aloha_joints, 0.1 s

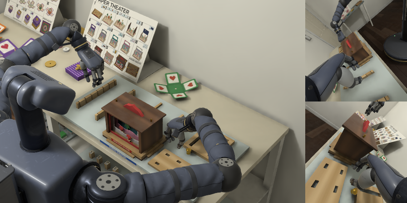R joints 84 41 -95 85 111 -47 -41, 581 -110 871, 2 5 -100, 28 96 6, 28, tips 15 25 125, 24 68 125, 6 68 125, -10 40 67, -22 39 59. L joints 85 47 -72 64 117 -94 -76, 581 289 992, 0 0 -100, 12 99 0, 27, tips 15 -26 125, 24 -68 126, 6 -68 126, -10 -41 66, -21 -39 60. Torso joints 642. Base. Camera -488 -757 2066, 64 45 -62, 57 -82 -1
[1.487, 0.817, -1.254, 1.110, 2.046, -1.642, -1.333, 0.28, 0.015, -0.026, 0.125, 0.024, -0.068, 0.126, 0.006, -0.068, 0.126, -0.010, -0.041, 0.066, -0.021, -0.039, 0.060, 1.466, 0.712, -1.664, 1.484, 1.945, -0.813, -0.713, 0.29, 0.015, 0.025, 0.125, 0.024, 0.068, 0.125, 0.006, 0.068, 0.125, -0.010, 0.040, 0.067, -0.022, 0.039, 0.059, 0.642, 0.000, 0.000, 0.000]

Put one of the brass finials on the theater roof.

[1.487, 0.817, -1.254, 1.110, 2.046, -1.641, -1.332, 0.29, 0.015, -0.026, 0.125, 0.024, -0.068, 0.126, 0.006, -0.068, 0.126, -0.010, -0.041, 0.065, -0.021, -0.039, 0.060, 1.453, 0.728, -1.617, 1.422, 2.004, -0.897, -0.835, 0.29, 0.015, 0.025, 0.125, 0.024, 0.068, 0.126, 0.006, 0.068, 0.125, -0.010, 0.041, 0.066, -0.021, 0.039, 0.059, 0.642, 0.000, 0.000, 0.000]
